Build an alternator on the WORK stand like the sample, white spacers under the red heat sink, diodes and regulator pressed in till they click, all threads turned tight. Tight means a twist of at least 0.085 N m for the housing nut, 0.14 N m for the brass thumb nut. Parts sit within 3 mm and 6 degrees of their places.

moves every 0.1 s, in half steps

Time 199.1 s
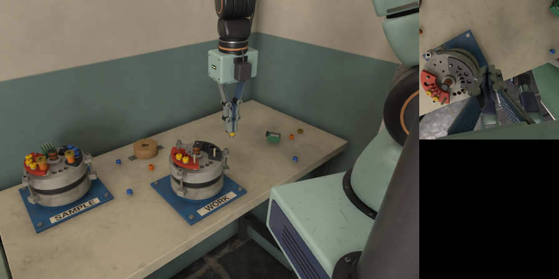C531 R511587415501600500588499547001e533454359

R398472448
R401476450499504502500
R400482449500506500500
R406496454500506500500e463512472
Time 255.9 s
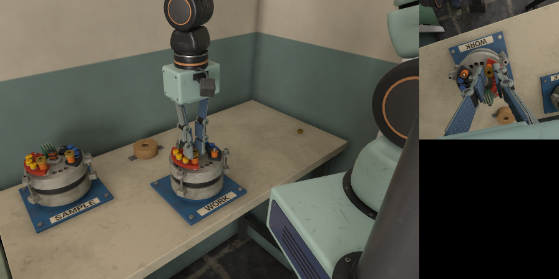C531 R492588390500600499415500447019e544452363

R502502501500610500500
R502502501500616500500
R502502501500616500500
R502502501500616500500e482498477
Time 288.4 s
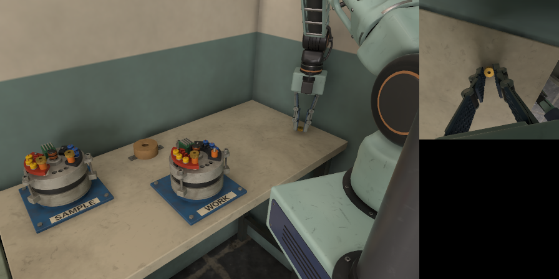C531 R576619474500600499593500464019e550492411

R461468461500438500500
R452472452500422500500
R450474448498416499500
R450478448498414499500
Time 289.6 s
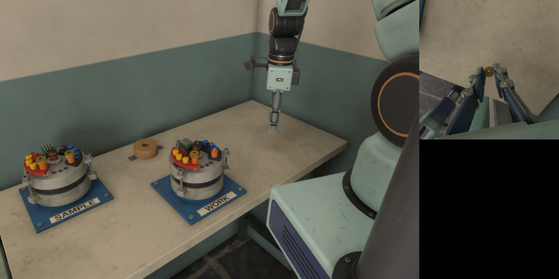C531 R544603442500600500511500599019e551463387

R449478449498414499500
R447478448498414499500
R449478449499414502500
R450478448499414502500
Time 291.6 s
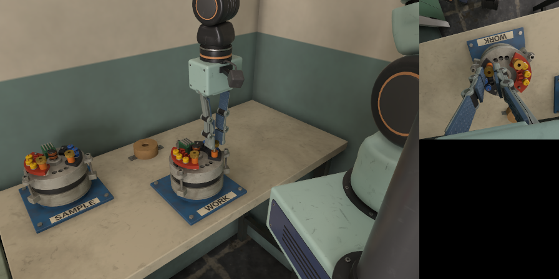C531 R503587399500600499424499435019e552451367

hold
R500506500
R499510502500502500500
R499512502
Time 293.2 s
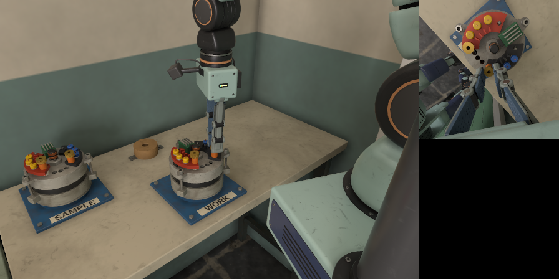C531 R503590399500600499482501598018e543451360

R499502502500616500500
R499502502500616500500
R499502502500616500500
R499502502500616500500
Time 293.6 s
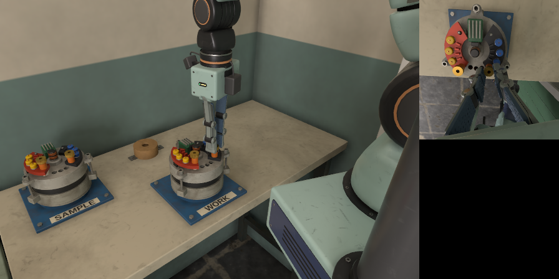C531 R503590399500600499563500578018e540451357

R499502502500616500500
R499502502501616498500
R499502502501616498500e475504480
R501502503500616500500
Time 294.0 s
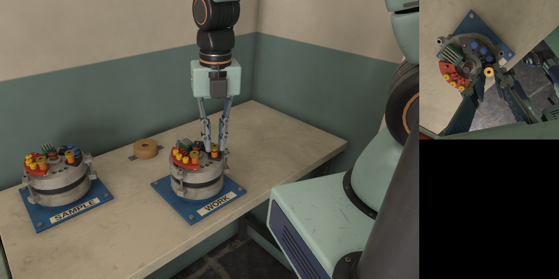C531 R503590399501600499600500502018e536452354

R501502503500616500500
R501502503501616498500
R501502503501616498500
R501502503501614498500e470508477
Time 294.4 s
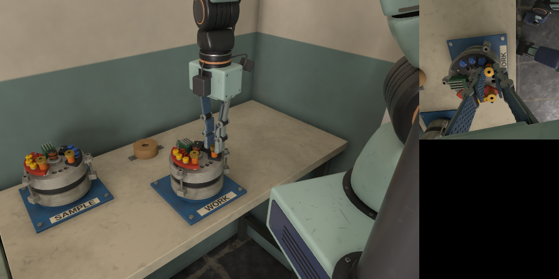C531 R503590399501600500567499426018e531453350

R501502503501614498500
R502502501501616498500
R502502501500616500500
R502502501500616500500
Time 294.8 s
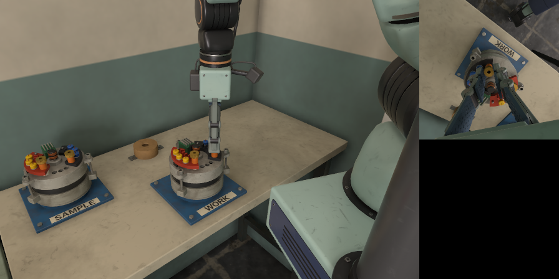C531 R503590400500600500487500401018e526454345

R502502501501616498500e462518470
R502502501501616498500
R502502501500614500500
R501500498500606500500
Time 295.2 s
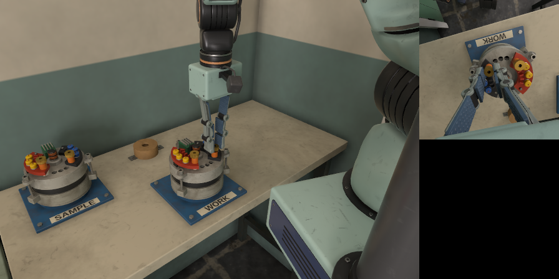C531 R503590400500600500417500445018e519458339

R501502498499590497500e449532461
R500500500499554497500
R500500500501518498500e481514486
R500500500500502500500
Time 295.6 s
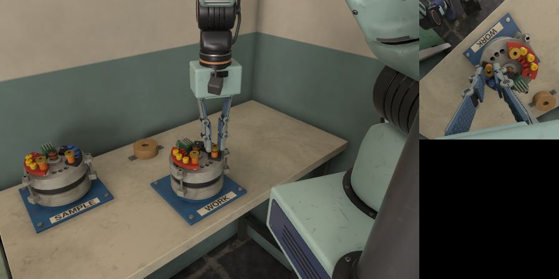C531 R503590400501600500403501475018e512462334

hold
R500500500500500500510
R500500500500500500508
hold
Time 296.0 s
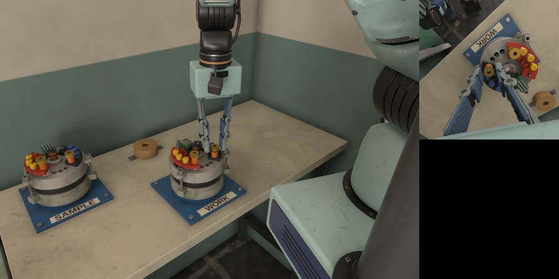C531 R503590400501600500403501475027e512462334

hold
R500500500500494500500e498504496
R500500500500462500500e494504494
R501500498500428500500
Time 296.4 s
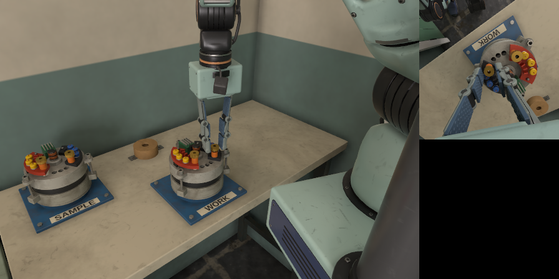C531 R503590400501600500409501457027e511463333

R501500498500406500500
R502500501500394500500
R500500500500390500500
R497500501500388500500
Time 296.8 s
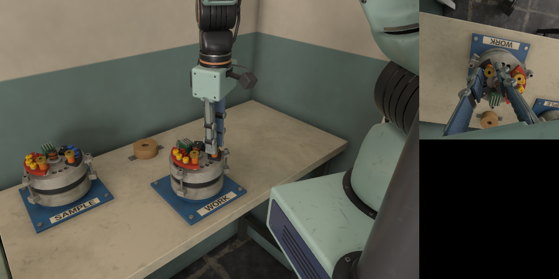C531 R503590400501600500466501406027e518458339

R500500500500390500500
R500500500500390500500
R500500500498390499500
R500498500500392500500
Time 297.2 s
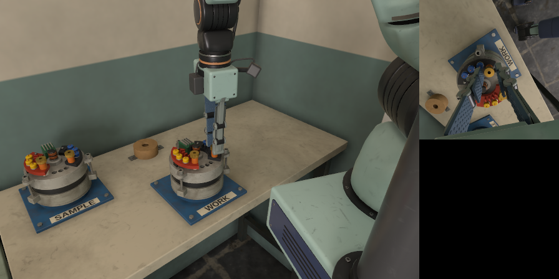C531 R503590400501600500546499411027e525455345

R500498500500390500500
R502500501500388500500
R499500502498388499500
R500500500498390499500
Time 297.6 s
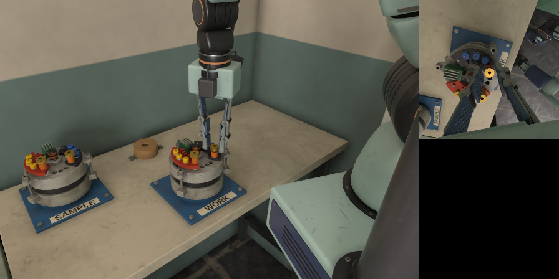C531 R503590400501600500597499475027e530453349

R501500498499390502500
R501500498499390502500
R500500500500390500500
R499500502500392500500
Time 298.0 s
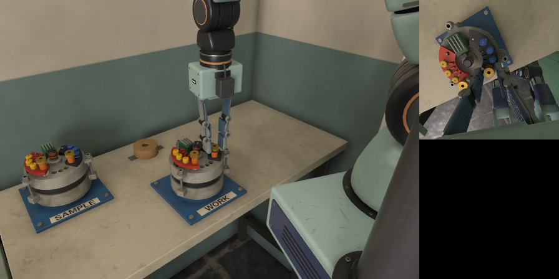C531 R503590400501600500584500554027e535452353

R500500500500390500500
R500500500500390500500
R500500500498390499500
R500500500498388499500
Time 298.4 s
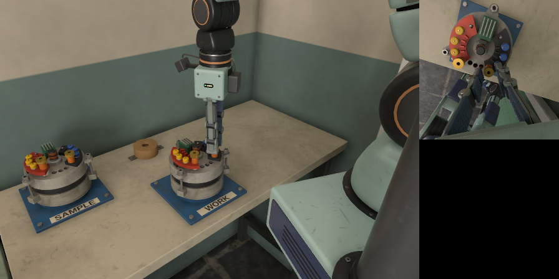C531 R503590400501600499519501598027e539451357

R500500500500390500500
R500500500500388500500
R500500500500390500500e511500509
R500500500500390500500
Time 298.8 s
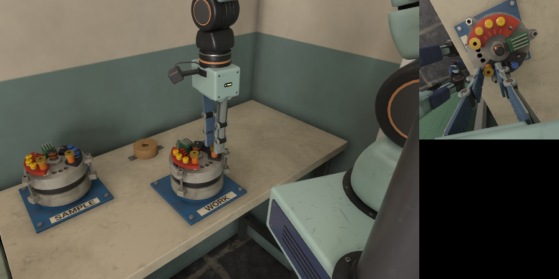C531 R503590400501600499440501580027e542451360

R501500498500390500500
R502500501500390500500
R500502500498390499500
R500500500498388499500
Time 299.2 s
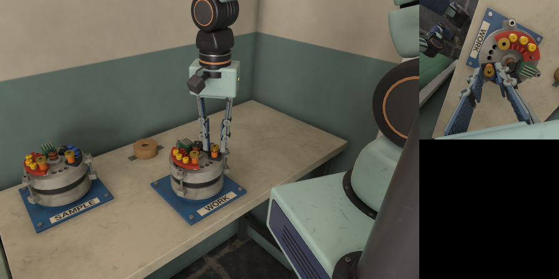C531 R503590399501600499400501510027e546452363

R500500500499390502500
R500500500499392502500
R500500500500400500500
R500500500500412500473
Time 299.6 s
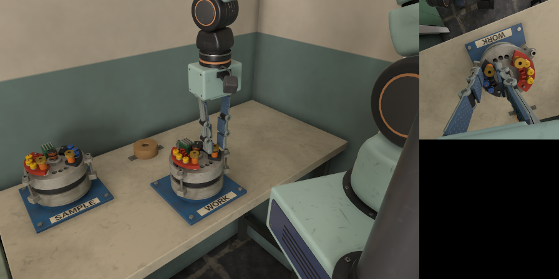C531 R503590399500600499422500438027e549452367

R500500500500448500500e516504517
R500500500500482500500
hold
hold
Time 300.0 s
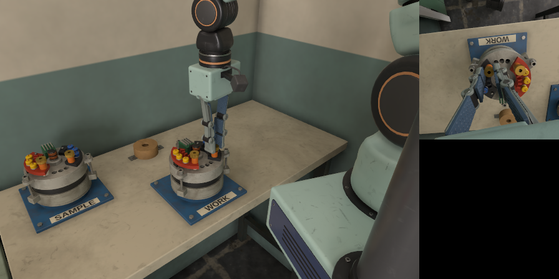C531 R503590399500600499433499426019e551453369

hold
R501500503500506500500
R502502501500536500500e501502503
R502502501500572500500
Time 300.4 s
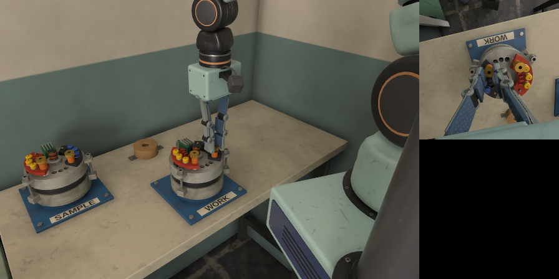C531 R503590399500600499420499439018e551453369

R502502501500596500500
R502502501500608500500
R502502501500612500500
R502502501501614498500
